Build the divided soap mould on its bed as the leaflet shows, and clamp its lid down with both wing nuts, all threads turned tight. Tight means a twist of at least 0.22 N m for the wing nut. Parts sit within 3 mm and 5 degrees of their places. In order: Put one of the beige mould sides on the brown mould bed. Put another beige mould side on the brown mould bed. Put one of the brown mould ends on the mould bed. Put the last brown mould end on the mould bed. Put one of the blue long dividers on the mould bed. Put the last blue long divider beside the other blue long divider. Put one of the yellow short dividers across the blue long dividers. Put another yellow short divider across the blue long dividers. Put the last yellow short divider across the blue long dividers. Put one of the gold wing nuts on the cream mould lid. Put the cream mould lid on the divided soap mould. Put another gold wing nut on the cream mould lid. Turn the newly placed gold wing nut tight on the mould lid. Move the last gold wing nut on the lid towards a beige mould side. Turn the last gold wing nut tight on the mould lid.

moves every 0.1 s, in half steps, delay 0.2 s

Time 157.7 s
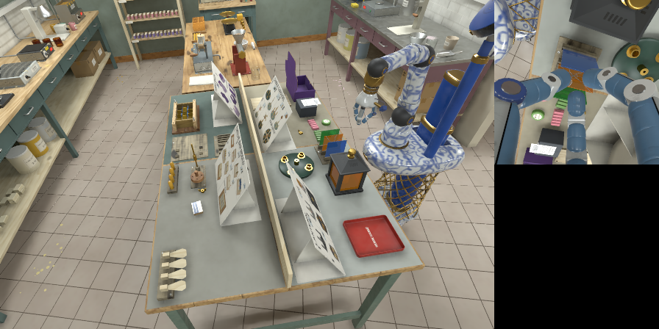C544 R621687518497600501400497507015t500485647i513508647m487507647e689637559

B508444501
B508446501
B508448501
B507451501
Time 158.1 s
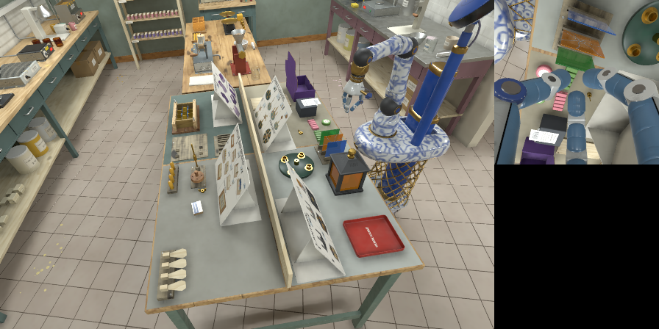C544 R614687542497600501400497506015t500485647i513508647m487507647e683637584

B506454501
B506458501
B506461500
B506465500
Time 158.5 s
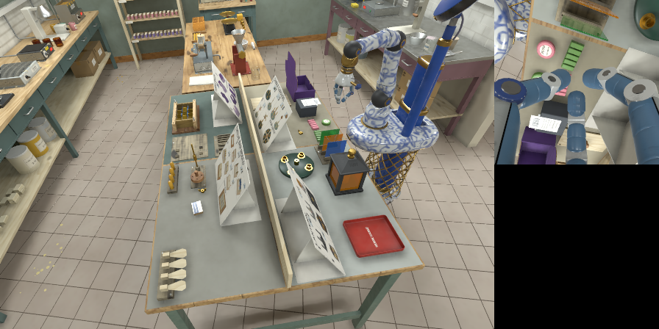C544 R608687562497600501400497506015t500485647i513508647m487507647e677637605

B505468501
B504472501
B503476500
B503481500
